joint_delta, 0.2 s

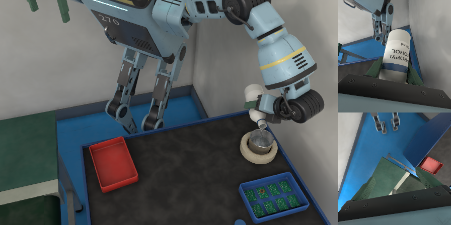R joints 158 6 -91 74 -51 103 -108, 432 14 1227, 0 0 -100, 0 100 0, 110. L joints -10 134 -49 75 0 93 136, 234 613 960, -38 -59 -71, -45 79 -42, 59. Torso joints 397. Camera 978 713 1699, -59 -33 -74, -49 87 0

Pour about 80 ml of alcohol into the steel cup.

R500501500502500500501500 L545509476545507432484487
